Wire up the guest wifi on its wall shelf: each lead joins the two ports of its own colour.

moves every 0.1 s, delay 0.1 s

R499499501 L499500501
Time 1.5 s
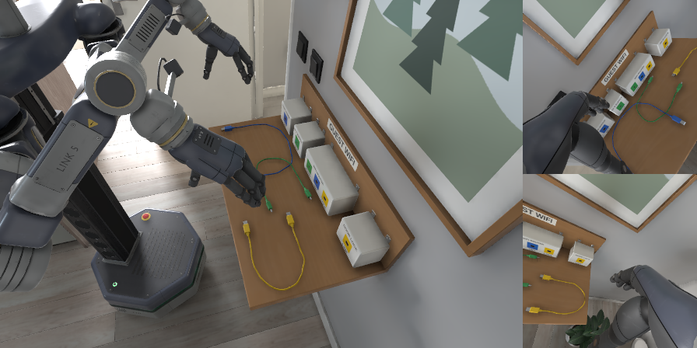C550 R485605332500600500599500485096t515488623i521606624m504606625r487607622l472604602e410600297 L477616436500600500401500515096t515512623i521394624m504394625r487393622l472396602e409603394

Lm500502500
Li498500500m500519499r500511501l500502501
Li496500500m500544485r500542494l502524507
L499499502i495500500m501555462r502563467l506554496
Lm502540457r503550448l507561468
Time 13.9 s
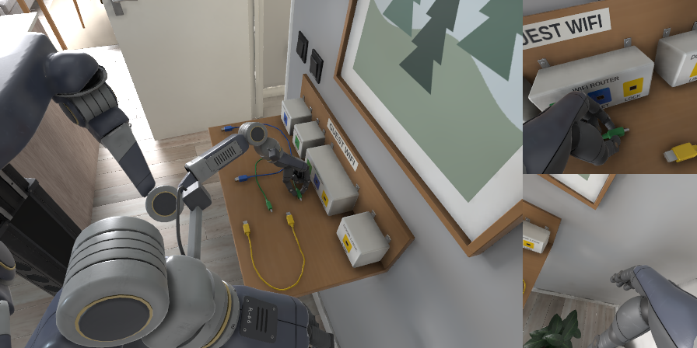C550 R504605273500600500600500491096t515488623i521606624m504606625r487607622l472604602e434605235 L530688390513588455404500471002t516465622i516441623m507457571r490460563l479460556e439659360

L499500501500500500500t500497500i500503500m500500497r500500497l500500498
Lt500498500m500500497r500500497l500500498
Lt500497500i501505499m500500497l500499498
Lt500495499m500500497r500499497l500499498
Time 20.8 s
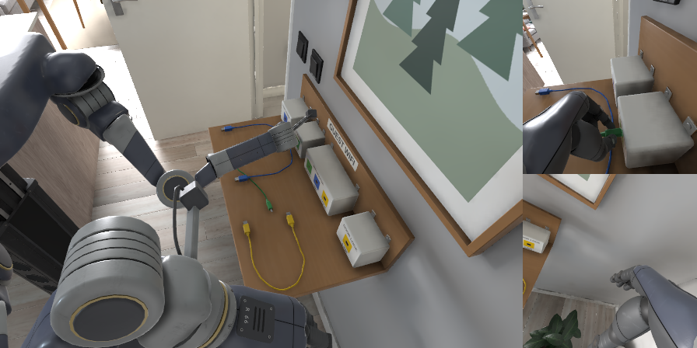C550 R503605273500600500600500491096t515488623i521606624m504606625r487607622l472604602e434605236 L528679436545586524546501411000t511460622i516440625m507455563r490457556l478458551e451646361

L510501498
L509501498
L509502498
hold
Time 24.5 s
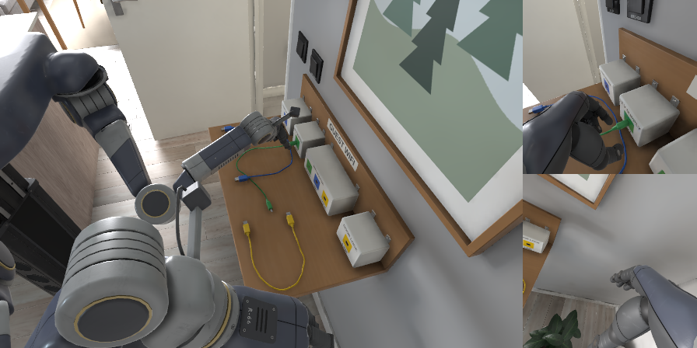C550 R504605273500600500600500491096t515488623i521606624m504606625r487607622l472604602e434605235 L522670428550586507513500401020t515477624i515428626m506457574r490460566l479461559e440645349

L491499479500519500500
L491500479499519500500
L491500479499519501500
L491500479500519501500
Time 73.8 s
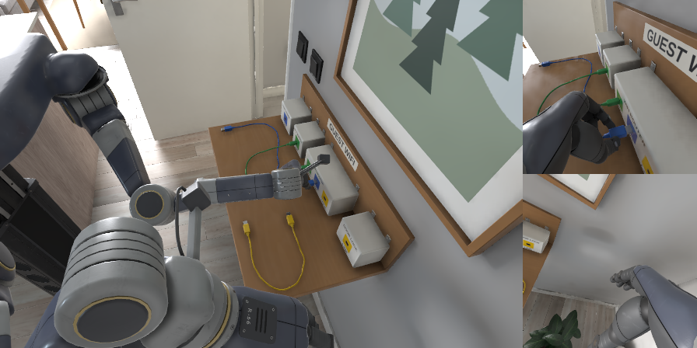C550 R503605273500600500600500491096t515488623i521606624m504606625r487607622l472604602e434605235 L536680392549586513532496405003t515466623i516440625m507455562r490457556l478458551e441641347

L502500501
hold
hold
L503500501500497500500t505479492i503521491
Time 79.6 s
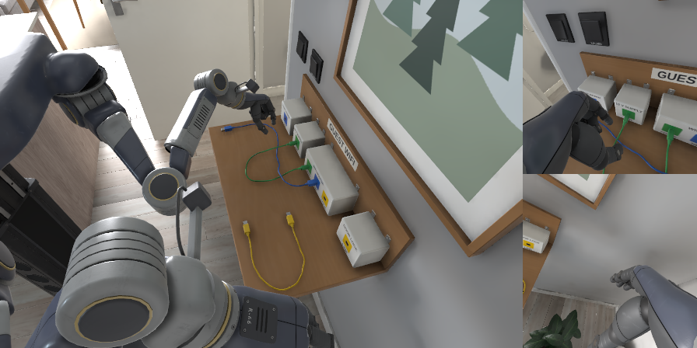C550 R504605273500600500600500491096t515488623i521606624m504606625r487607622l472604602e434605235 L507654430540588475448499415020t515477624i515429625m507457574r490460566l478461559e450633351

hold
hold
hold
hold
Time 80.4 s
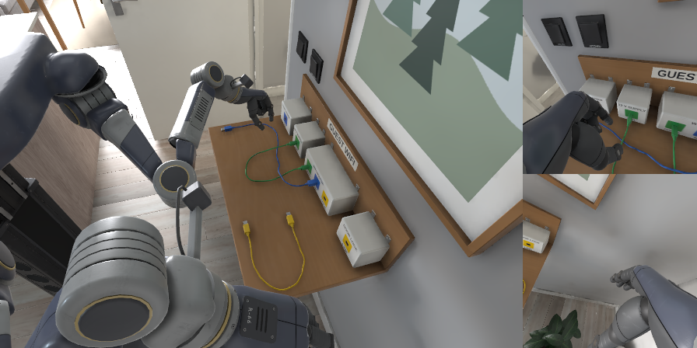C550 R504605273500600500600500491096t515488623i521606624m504606625r487607622l472604602e434605235 L505653432539588473443500418020t515477624i515429625m507457574r490460566l478461559e453633354

hold
Rm500499500
Ri498500500m500485500r500492501l500499501
Ri496500500m500453485r500462496l502480507
Ri495500500m501445465r502437471l505448498
Rm502459453r502447450l507438471
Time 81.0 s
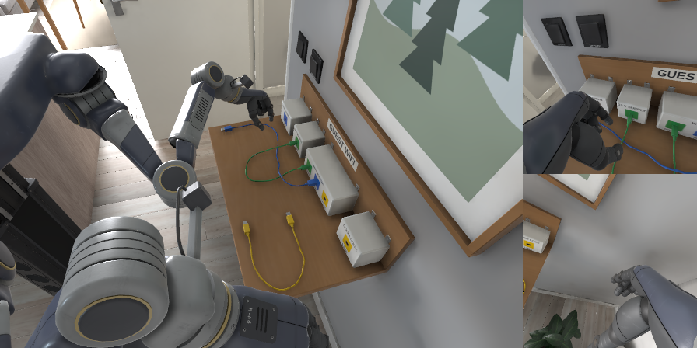C550 R504605273500600500600500491086t515488623i518605624m504571618r487580621l473591608e434605235 L505653432539588473443500418020t515477624i515429625m507457574r490460566l478461559e453633354

Ri498500500m502483465r502475452l505460452
Rr501496474l502487464
Rl500500483
Rr500500498
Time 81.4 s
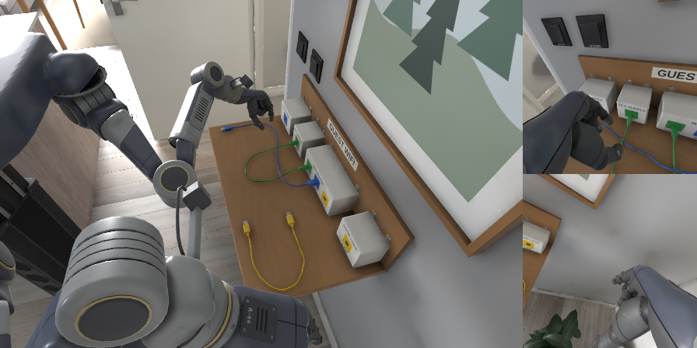C550 R504605273500600500600500491072t515488623i515605624m506543575r490540568l478538563e434605235 L505653432539588473443500418020t515477624i515429625m507457574r490460566l478461559e453633354

R491499503t500508501i500492501m500500499r500500498l500501497e494496496
R478499506t500512501i500489501e484490489 Le500498498
R476499506t500513501i500488501e483490489
R486499504t500513500i500487500e492495495
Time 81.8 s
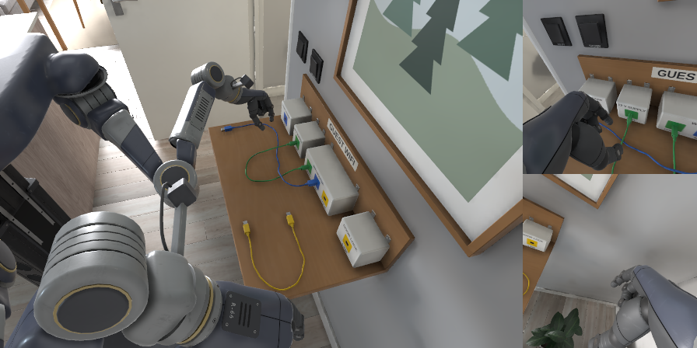C550 R498605274500600500600500491057t515497624i515596625m506543574r490540566l478539560e431603233 L505653432539588473443500418020t515477624i515429625m507457574r490460566l478461559e453632354

Rt500513500i500486500e500500500 Lt500501500
Rt500513500i500488500
Rt500512500i500487500
Rt500510500i500493500
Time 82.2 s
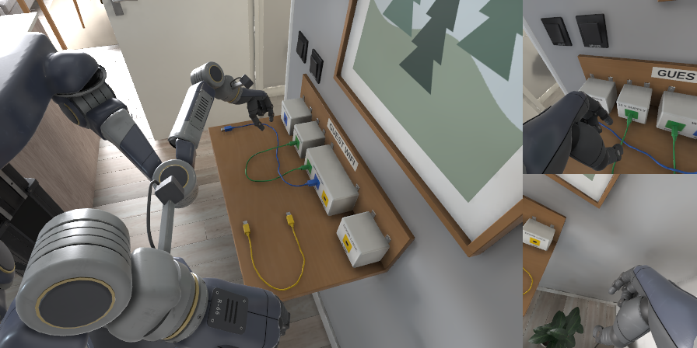C550 R497605275500600500600500491034t515513624i515580625m506543574r490540566l478539560e429602232 L505653432539588473443500418020t514478624i515429625m507457574r490460566l478461559e453632354

Rt500508500i500495500
R497498501t500502500i500497500
R497498502t500502500
Rt500506499i500493499m500500499l501500499
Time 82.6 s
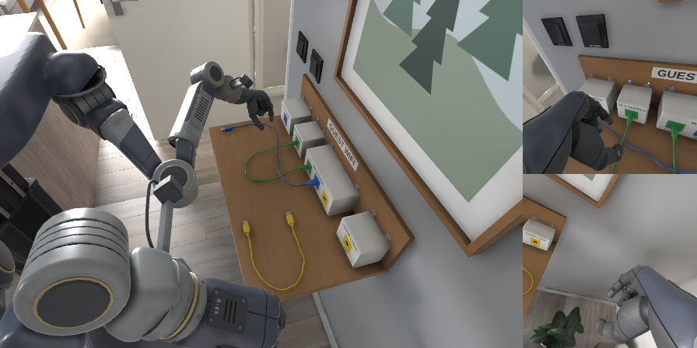C550 R496604275500600500600500491022t515521624i516572625m506543574r490540566l478539560e428602232 L505653432539588473443500418020t514478624i515429625m507457574r490460566l478461559e453632354

Rt500501500i500499500m500500501l501500500
Rm500500501
hold
Ri499501500e505504503
Re511513506
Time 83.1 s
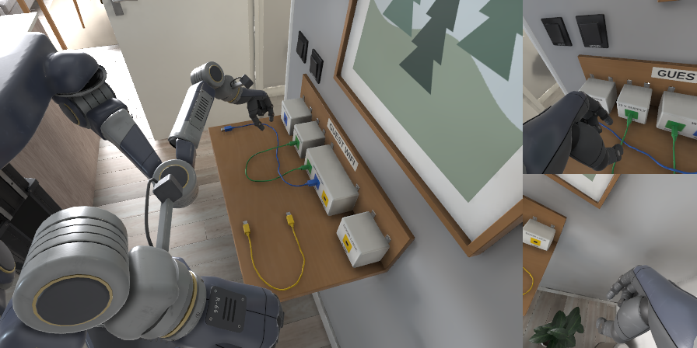C550 R496604275500600500600500491020t515523624i516571625m506543575r490540566l479539560e429601232 L505653432539588473443500418020t514478624i515429625m507457574r490460566l478461559e453632354

Re513514508
hold
hold
hold
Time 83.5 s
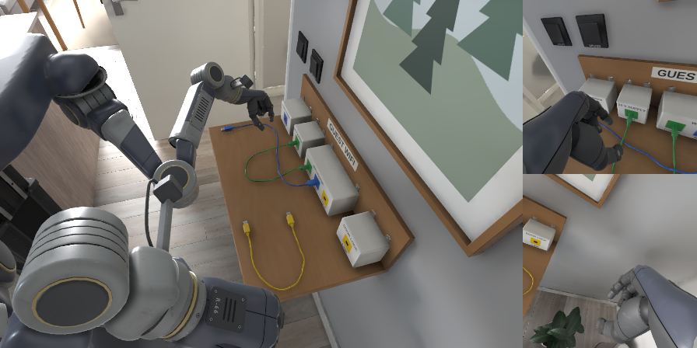C550 R496604275500600500600500491020t515522624i515571625m506543575r490540566l479539560e432606234 L505653432539588473443500418020t514478624i515429625m507457574r490460566l478461559e453632354

hold
hold
hold
B500505505
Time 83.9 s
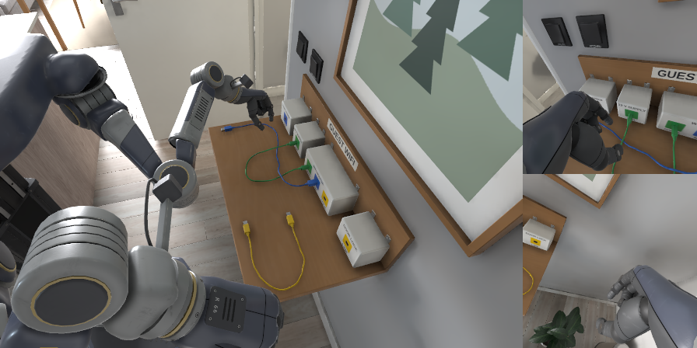C550 R496604275500600500600500491020t515522624i515571625m506543575r490540566l479539560e432606234 L505653432539588473443500418020t514478624i515429625m507457574r490460566l478461559e453632354

B501515515
B501528527
R500498508 B501539537
B501548546
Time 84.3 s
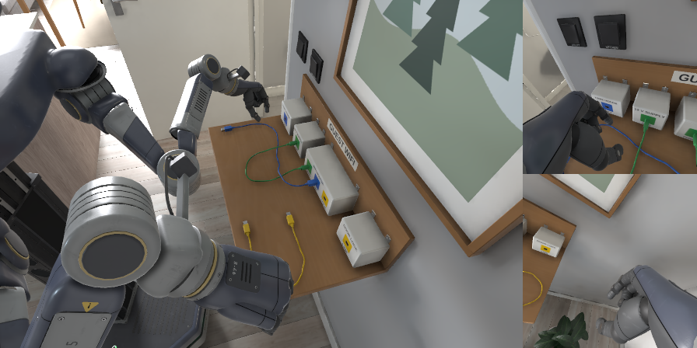C550 R501605289500600501600500497020t515522624i515571625m506543575r490540566l479539560e438606243 L501653446540588476447501415020t514478624i515429625m507457574r490460566l478461559e454632364

L498501504499500500500 B501556554
L498499500 B500561559
B500564562
B499564564
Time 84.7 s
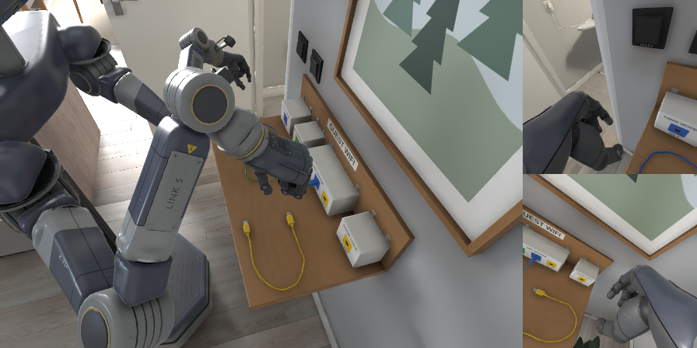C550 R511605338500600500599500514020t515522624i515571625m506543575r490540566l479539560e455606278 L485653493543588482462500407020t514478624i515429625m507457574r490460566l478461559e452632400

B499563563
B500560559
B501555553
B501547546
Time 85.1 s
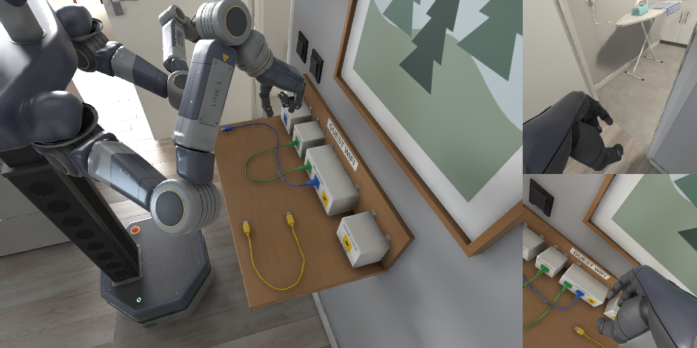C550 R511604391500600500595500532020t515522624i515571625m506543575r490540566l479539560e468606322 L457653538546588490480500402020t514478624i515429625m507457574r490460566l478461559e442632441

B500538537
B500527527
B501515516
hold
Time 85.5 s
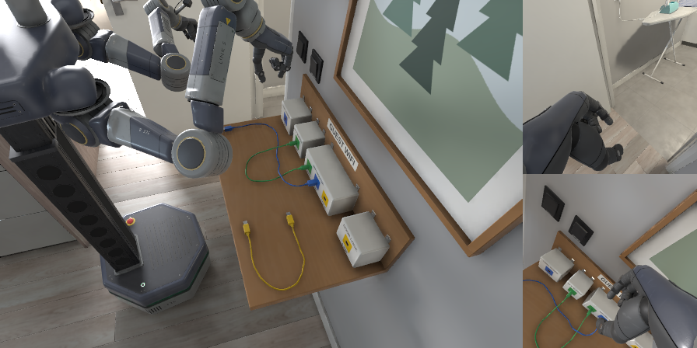C550 R507604421500600500591500542020t515522624i515571625m506543575r490540566l479539560e472606350 L438654561547588495490499400020t514478624i515429625m507457574r490460566l478461559e432632466

hold
hold
hold
hold
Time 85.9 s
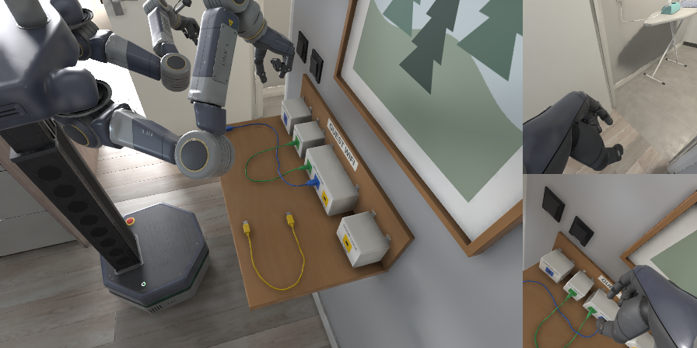C550 R508605419499600500591500542020t515522624i515571625m506543575r490540566l479539560e473606352 L439653560547588496491500400020t514478624i515429625m507457574r490460566l478461559e432632468

hold
Le495516504
Le488534510
Le484542514
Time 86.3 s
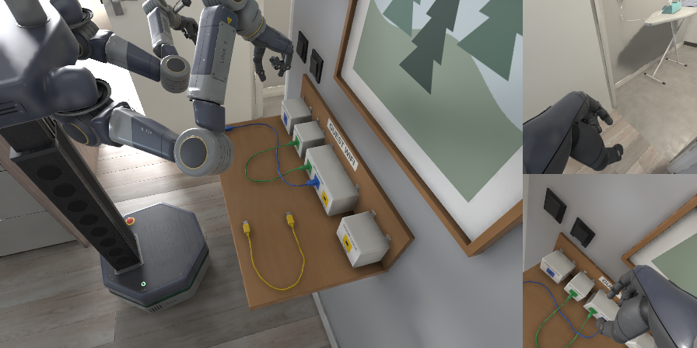C550 R508604420500600500591500542020t515522624i515571625m506543575r490540566l479539560e473606353 L438653561547588496491500400020t514478624i515429625m507457574r490460566l478461559e429639470

Le481541517
Le479538519
L499499501e477534520
Le476531520
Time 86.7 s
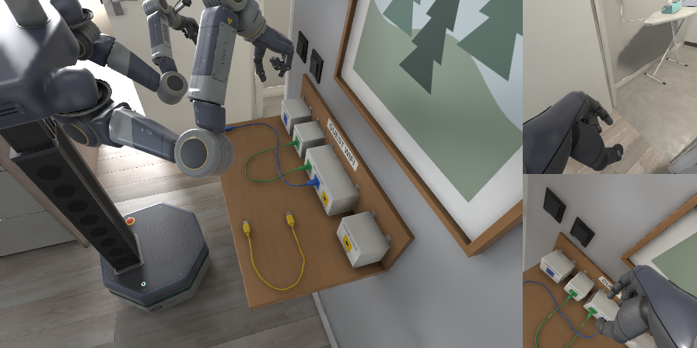C550 R508604420500600500591500542020t515522624i515571625m506543575r490540566l479539560e473606353 L438653561546588496491500400020t514478624i515429625m507457574r490460566l478461559e423652475

Le475528521
Le475525521
Le476521520
Le476518520
